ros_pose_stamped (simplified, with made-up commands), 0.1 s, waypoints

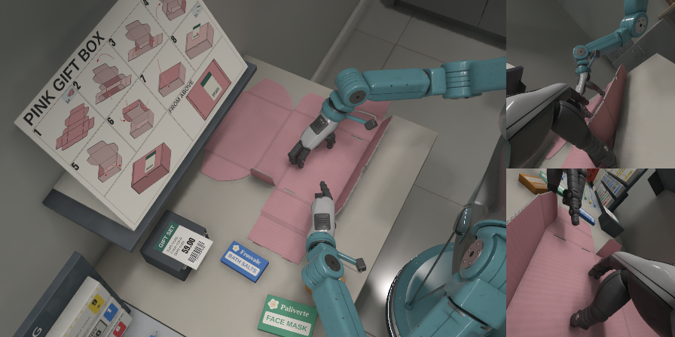R 537 -8 16, 1 0 -100, 50 87 1, 80, tips 13 -1 124, 21 92 125, 4 96 125. L 445 131 48, 25 -47 -85, -42 73 -53, 71, tips 15 12 123, 15 -104 124, 6 -44 74. Base. Camera 218 701 1377, 28 -39 -88, -87 -49 -7
right_pose: {position: {x: 0.5368, y: -0.0078, z: 0.0162}, orientation: {x: 0.259, y: 0.966, z: 0.004, w: 0.007}}
right_gripper: {position: 0.0800}
right_thumb: {thumb_x: 0.0127, thumb_y: -0.0012, thumb_z: 0.1237}
right_index: {index_x: 0.0209, index_y: 0.0918, index_z: 0.1253}
right_middle: {middle_x: 0.0037, middle_y: 0.0957, middle_z: 0.1245}
left_pose: {position: {x: 0.4452, y: 0.1310, z: 0.0479}, orientation: {x: -0.244, y: 0.929, z: -0.271, w: 0.063}}
left_gripper: {position: 0.0712}
left_thumb: {thumb_x: 0.0151, thumb_y: 0.0121, thumb_z: 0.1230}
left_index: {index_x: 0.0149, index_y: -0.1044, index_z: 0.1241}
left_middle: {middle_x: 0.0061, middle_y: -0.0437, middle_z: 0.0744}
base: {forward: 0.0000, left: 0.0000, turn_left: 0.000}

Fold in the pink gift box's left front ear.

right_pose: {position: {x: 0.5338, y: -0.0109, z: -0.0006}, orientation: {x: 0.264, y: 0.964, z: 0.001, w: 0.000}}
right_gripper: {position: 0.0795}
right_thumb: {thumb_x: 0.0155, thumb_y: -0.0002, thumb_z: 0.1243}
right_index: {index_x: 0.0211, index_y: 0.0935, index_z: 0.1260}
right_middle: {middle_x: 0.0046, middle_y: 0.0945, middle_z: 0.1250}
left_pose: {position: {x: 0.4736, y: 0.1166, z: 0.0600}, orientation: {x: -0.190, y: 0.942, z: -0.274, w: 0.048}}
left_gripper: {position: 0.0709}
left_thumb: {thumb_x: 0.0157, thumb_y: 0.0112, thumb_z: 0.1233}
left_index: {index_x: 0.0154, index_y: -0.1056, index_z: 0.1241}
left_middle: {middle_x: 0.0061, middle_y: -0.0437, middle_z: 0.0740}
base: {forward: -0.0006, left: 0.0004, turn_left: -0.001}
